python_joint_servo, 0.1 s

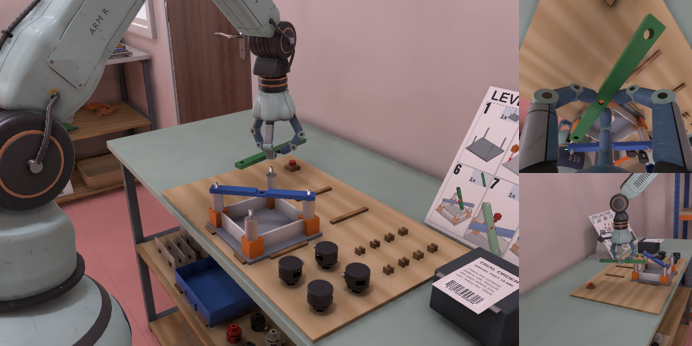R joints -4 31 93 -1 47 99, 517 33 110, 1 0 -100, -8 -100 0, 25, tips 0 -22 133, 17 10 132, -17 10 132. Torso joints 244. Base. Camera -223 -582 517, 67 60 -42, 66 -75 -3
arm.servo_j([-0.062, 0.538, 1.621, -0.014, 0.815, 1.720])
arm.gripper.move(0.025)
arm.move_thumb(0.000, -0.022, 0.133)
arm.move_index(0.017, 0.010, 0.132)
arm.move_middle(-0.017, 0.010, 0.132)
torso.move(0.244)
base.move(0.000, 0.000, 0.000)

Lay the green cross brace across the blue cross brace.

arm.servo_j([-0.032, 0.442, 1.723, -0.007, 0.809, 1.546])
arm.gripper.move(0.010)
arm.move_thumb(0.000, -0.017, 0.131)
arm.move_index(0.016, 0.007, 0.131)
arm.move_middle(-0.016, 0.006, 0.131)
